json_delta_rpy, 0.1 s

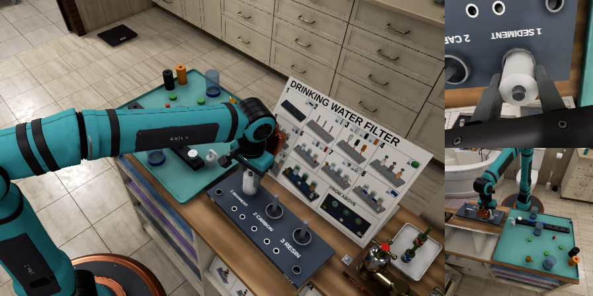R 550 -312 94, 0 0 -100, 17 99 0, 38. Camera 48 -571 844, 55 38 -74, 54 -84 -3

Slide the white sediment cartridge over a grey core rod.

{"arm": {"position": {"x": 0.1, "y": 0.1, "z": 0.0}, "grip": 0.51}}
